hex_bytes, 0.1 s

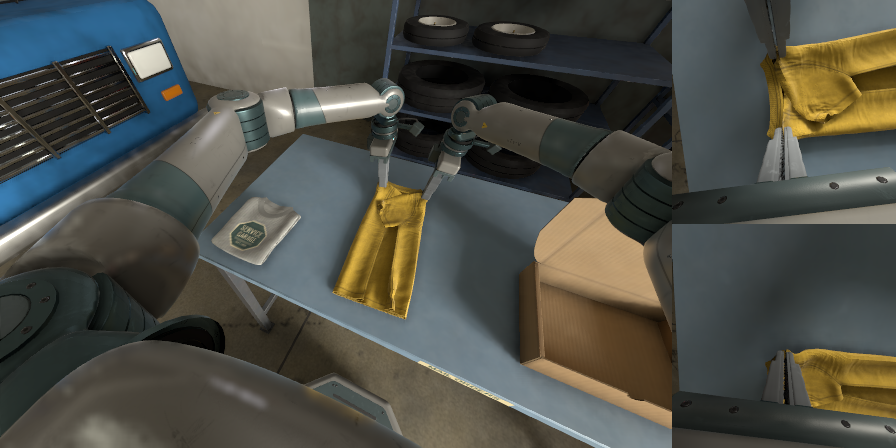R 274 517 546, -10 99 7, -35 3 -94, 3. L 150 517 602, 12 99 -2, -36 3 -93, 3. Base. Head 25 50. Camera 571, 0 77 64, 100 0 0

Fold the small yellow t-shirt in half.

7E68517748417FF7FFFC081485377A845817807FC2800800800800800
